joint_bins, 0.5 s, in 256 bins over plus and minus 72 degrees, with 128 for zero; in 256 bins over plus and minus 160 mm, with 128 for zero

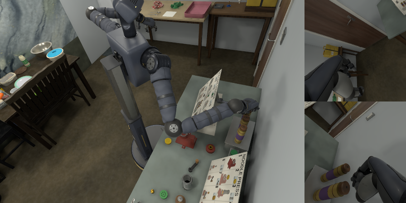R joints -33 46 45 104 71 -51 -39, 397 -587 1095, 26 -22 -94, 95 23 21, 0, tips 21 44 80, 17 47 124, 6 44 74, -10 40 66, -22 38 60. L joints 47 110 -51 138 67 -42 8, 399 399 1241, 22 36 -91, -85 53 0, 32, tips 15 -15 124, 15 -79 126, 6 -43 74, -10 -41 66, -22 -39 59. Torso joints 908. Base. Camera -289 -876 1963, 26 62 -74, 83 -54 -15

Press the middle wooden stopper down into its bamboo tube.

128 123 125 122 132 133 116 0 128 128 128 128 127 128 128 128 128 128 128 128 128 128 128 128 128 128 128 128 128 129 84 128 128 128 128 128 128 128 128 128 128 128 128 128 128 128 128 128 128 128
